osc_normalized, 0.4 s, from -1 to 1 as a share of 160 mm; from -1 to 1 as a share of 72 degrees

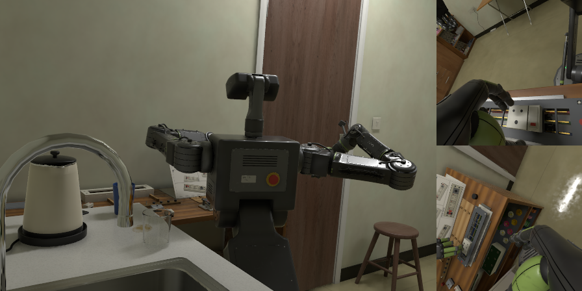R 239 -332 243, 14 95 -29, 50 -32 -81, 96, tips 15 -12 123, 21 106 124, 4 106 125, -13 107 122, -28 104 102. L 435 -20 87, 0 1 -100, 61 79 1, 55, tips 15 -11 124, 24 -81 125, 6 -82 125, -10 -41 63, -21 -39 57. Base. Camera -1381 457 534, 96 -23 -14, -22 -97 6

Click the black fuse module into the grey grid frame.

[0.000, 0.000, 0.000, 0.000, 0.000, 0.000, -1.00, 0.000, 0.000, 0.000, 0.000, 0.000, 0.000, 0.000, 0.000, 0.000, 0.000, 0.000, 0.000, 0.000, 0.000, 0.000, 0.077, 0.102, 0.030, 0.003, 0.001, 0.443, -0.15, 0.000, 0.000, 0.000, 0.000, 0.000, 0.000, 0.000, 0.000, 0.000, 0.000, 0.002, 0.023, -0.002, 0.002, 0.007, 0.000, 0.000, 0.000]
